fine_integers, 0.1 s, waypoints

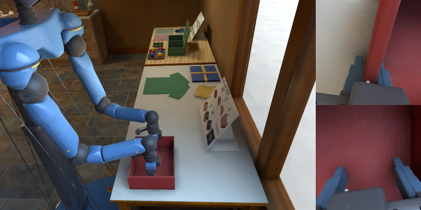R 465 -126 15, 1 0 -100, 0 -100 0, 80. L 464 78 23, 0 7 -100, 1 -100 -7, 22. Base. Camera 591 -883 974, -8 82 -56, 100 5 -6
46537,-12559,1511,31416,31,125,8034,46428,7796,2319,-30748,-109,-35,2172,0,0,0

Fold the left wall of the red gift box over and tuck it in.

46558,-12618,1377,31429,32,5,8041,46285,7963,1780,-30561,-105,53,2121,-4,-17,-5
